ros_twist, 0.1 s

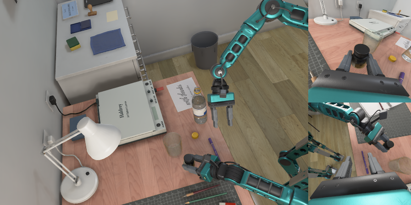R 429 134 926, -22 59 -78, 83 53 16, 49. L 532 279 810, 93 -17 -32, -19 -98 -1, 44. Camera 194 882 1919, 40 -57 -72, -90 -40 -19

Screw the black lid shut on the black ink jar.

right_twist: {linear: {x: 0.007, y: -0.012, z: -0.024}, angular: {x: -0.36, y: -0.55, z: 1.23}}
right_gripper: {position: 0.049}
left_twist: {linear: {x: -0.123, y: -0.137, z: 0.015}, angular: {x: -0.01, y: -0.01, z: -0.28}}
left_gripper: {position: 0.035}
